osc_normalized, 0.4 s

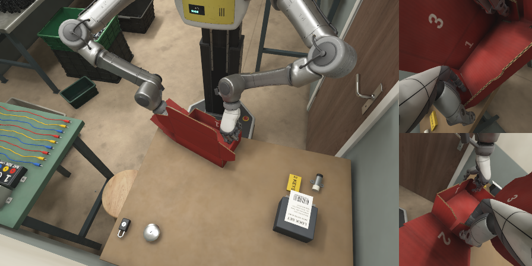R 500 -34 893, -1 1 -100, 14 99 1, 0, tips 18 45 133, 18 57 136, 7 49 68, -11 47 60. L 478 203 899, -11 39 -91, -95 22 21, 35, tips 13 -14 134, 16 -83 135, 7 -47 80, -11 -43 71. Base. Camera 1036 279 1808, -49 -21 -84, -28 96 -7

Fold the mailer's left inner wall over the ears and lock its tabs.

[0.017, 0.018, 0.053, 0.000, 0.000, 0.000, 1.00, 0.000, 0.000, 0.000, 0.000, 0.000, 0.000, 0.000, 0.000, 0.000, 0.000, 0.000, 0.000, -0.002, -0.009, -0.018, 0.000, 0.000, 0.000, 0.22, 0.000, 0.000, 0.000, 0.003, -0.023, -0.001, 0.000, 0.000, 0.000, -0.002, -0.007, 0.002, 0.000, 0.000, 0.000]
